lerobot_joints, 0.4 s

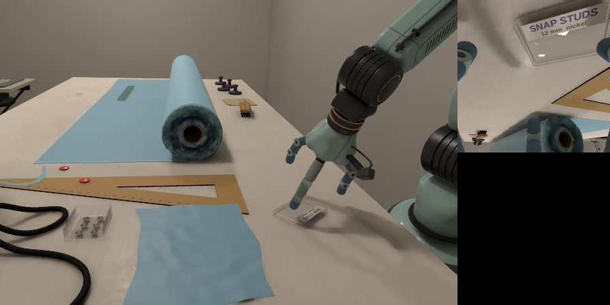R joints 28 -12 131 -26 51 40, 210 -232 57, -16 -39 -90, 64 -74 21, 128, tips 0 -71 147, 66 38 146, -60 35 147. Torso joints 154. Camera 862 49 355, -75 -57 -33, -61 79 3
{"j1.pos": 28.3, "j2.pos": -11.8, "j3.pos": 131.2, "j4.pos": -25.7, "j5.pos": 51.1, "j6.pos": 40.5, "grip.pos": 90, "thumb_x.pos": 0.0, "thumb_y.pos": -70.6, "thumb_z.pos": 147.0, "index_x.pos": 66.4, "index_y.pos": 37.5, "index_z.pos": 146.0, "middle_x.pos": -60.2, "middle_y.pos": 34.8, "middle_z.pos": 146.8, "t1.pos": 153.5}

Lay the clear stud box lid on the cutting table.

{"j1.pos": 20.1, "j2.pos": -13.1, "j3.pos": 132.0, "j4.pos": -41.0, "j5.pos": 53.4, "j6.pos": 49.6, "grip.pos": 89, "thumb_x.pos": 0.0, "thumb_y.pos": -71.1, "thumb_z.pos": 147.0, "index_x.pos": 62.3, "index_y.pos": 35.9, "index_z.pos": 146.8, "middle_x.pos": -61.4, "middle_y.pos": 35.4, "middle_z.pos": 146.5, "t1.pos": 153.5}
